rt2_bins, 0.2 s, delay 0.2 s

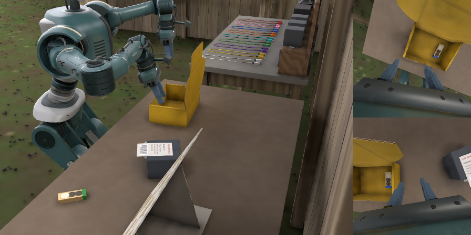R 378 -174 161, 37 2 -93, 1 -100 -1, 43. L 378 110 218, 8 -1 -100, -6 -100 1, 66. Base. Camera 539 -1424 747, -7 88 -47, 100 9 1

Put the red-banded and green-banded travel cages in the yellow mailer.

0 128 128 128 128 128 128 156 128 128 128 128 128 128 102 117 108 131
